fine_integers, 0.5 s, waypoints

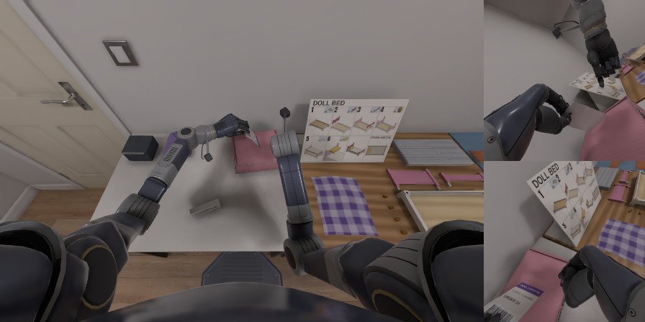R 535 -141 948, 52 38 -76, 20 -92 -33, 0, tips 21 44 80, 17 48 125, 6 44 74, -10 40 66, -22 39 60. L 606 -17 969, 40 -69 -60, -8 63 -77, 0, tips 15 -41 124, 24 -52 125, 7 -51 125, -10 -43 56, -22 -42 51. Base. Head 0 56. Camera 105 1 1487, 56 0 -83, 0 -100 0
53539,-14136,94791,-26369,-1337,-8044,0,2098,4445,8031,1740,4847,12478,614,4391,7432,-980,3989,6607,-2201,3911,5952,60640,-1691,96881,-3500,25219,-11771,0,1494,-4054,12356,2356,-5202,12520,702,-5082,12488,-1001,-4335,5564,-2182,-4155,5101,0,0,0,-3,9781

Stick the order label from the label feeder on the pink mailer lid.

57301,-15628,92824,-26013,-2789,-7779,0,2134,4427,8052,1743,4827,12485,614,4322,7471,-990,4048,6615,-2198,3919,5953,61490,-5906,94772,-3499,25219,-11770,0,1496,-5152,11958,2217,-4621,12297,544,-4474,12148,-1031,-4278,5557,-2143,-4153,5107,-1,-2,1,-4,9781
